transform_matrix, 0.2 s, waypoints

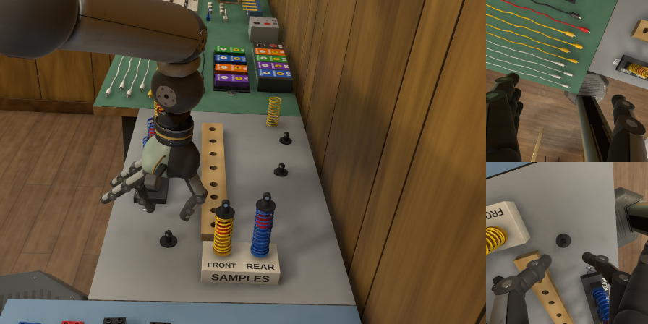R 412 -328 896, -6 4 -100, -91 42 7, 44, tips 0 -32 145, 23 103 129, 0 30 147, -23 102 129. L 445 275 1080, 0 0 -100, 0 -100 0, 126, tips 0 76 145, 23 -74 147, 0 -74 147, -23 -74 147. Base. Camera 312 -1001 1451, 27 79 -55, 96 -27 8
right matrix: -0.417 -0.907 -0.060 0.412 -0.909 0.416 0.036 -0.328 -0.008 0.069 -0.998 0.896; gripper: 0.044; thumb: 0.000 -0.032 0.145; index: 0.023 0.103 0.129; middle: 0.000 0.030 0.147; ring: -0.023 0.102 0.129
left matrix: 1.000 0.001 -0.003 0.445 0.001 -1.000 -0.001 0.275 -0.003 0.001 -1.000 1.080; gripper: 0.126; thumb: 0.000 0.076 0.145; index: 0.023 -0.074 0.147; middle: 0.000 -0.074 0.147; ring: -0.023 -0.074 0.147
base: 0.000 0.000 0.000

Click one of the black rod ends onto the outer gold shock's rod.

right matrix: -0.401 -0.914 -0.057 0.413 -0.916 0.400 0.025 -0.330 0.000 0.063 -0.998 0.881
left matrix: 1.000 0.001 -0.002 0.445 0.001 -1.000 -0.001 0.274 -0.002 0.001 -1.000 1.080
